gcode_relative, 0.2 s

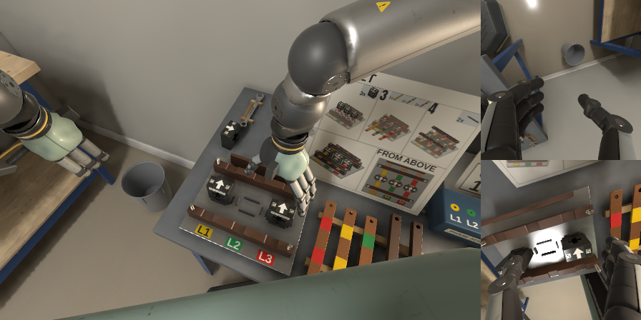R 356 -127 122, -4 3 -100, -69 -72 1, 126, tips 0 -72 146, 23 76 145, 0 72 147, -23 76 145. L 477 279 175, 33 4 -94, 72 63 28, 54, tips 0 37 145, 23 -35 147, 0 -35 147, -23 -35 147. Base. Head -9 56. Camera 125 -10 591, 55 -9 -83, -16 -99 0

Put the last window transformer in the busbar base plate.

T2 G91 G1 X0.0 Y0.0 Z0.0 A0.0 B0.0 C0.0 S54.4
